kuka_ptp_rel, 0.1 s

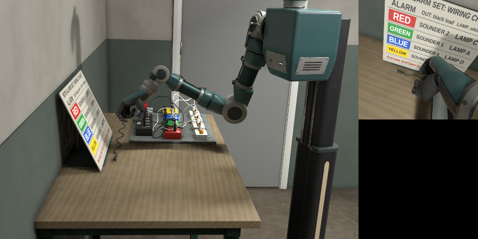R joints 8 12 18 105 28 -77 11, 539 -271 103, 11 38 -92, 96 -28 0, 9, tips 18 30 106, 18 64 108, 6 44 74, -10 41 66, -21 39 60. Torso joints 810. Base. Camera 774 1261 591, -26 -92 -29, -97 26 3

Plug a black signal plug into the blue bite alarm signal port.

PTP_REL {A1 0.07, A2 0.23, A3 -3.74, A4 -2.41, A5 -2.64, A6 4.51, A7 6.25}
